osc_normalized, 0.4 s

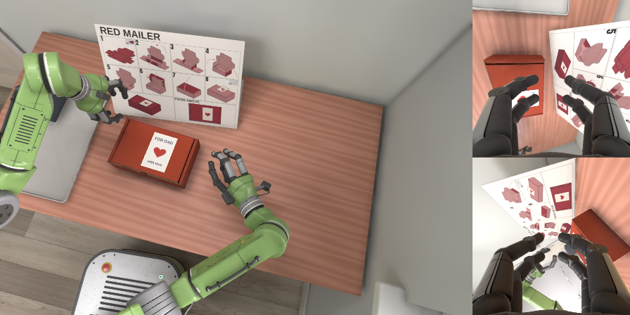R 533 -362 169, 74 63 -23, -45 21 -87, 22, tips 18 -19 146, 18 19 146, -18 19 146, -18 -19 147. L 636 -54 200, 24 -13 -96, 96 -10 26, 40, tips 19 28 146, 18 -28 147, -18 -28 147, -18 28 147. Base. Camera 298 -439 981, 29 4 -96, 15 -99 1

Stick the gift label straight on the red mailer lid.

[0.000, -0.003, 0.000, 0.000, 0.000, 0.000, 0.65, 0.000, 0.000, 0.000, 0.000, 0.000, 0.000, 0.000, 0.000, 0.000, 0.000, 0.000, 0.000, 0.005, 0.004, 0.009, -0.002, 0.004, 0.011, 0.36, 0.000, 0.000, 0.000, 0.000, 0.000, 0.000, 0.000, 0.000, 0.000, 0.000, 0.000, 0.000, 0.000, 0.000, 0.000]
